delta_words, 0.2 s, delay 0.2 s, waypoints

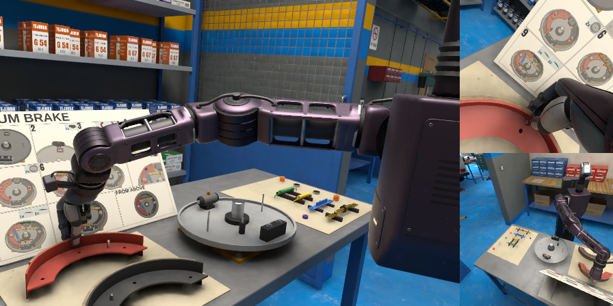R -275 339 640, 13 98 -12, -72 18 67, 2, tips 13 30 105, 22 44 106, 6 45 105, -8 34 53, -18 33 48. Base. Camera 378, 2 22 98, 100 -8 0

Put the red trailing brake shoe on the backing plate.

R up 9 tipaway 0 close 2t506540474i492478488m498482488r500500497l501500497 B500500500
